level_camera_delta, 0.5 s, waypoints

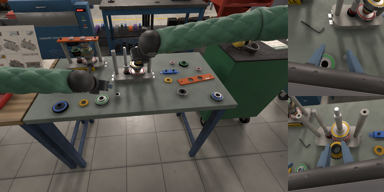R -26 381 634, -24 71 66, 94 0 34, 26. L -203 482 542, 16 70 69, 97 0 -23, 55. Base. Head -6 45. Camera 576, 0 72 70, 100 0 0

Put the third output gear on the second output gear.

R450450560500501500474 L472506474500501500500 B500500500
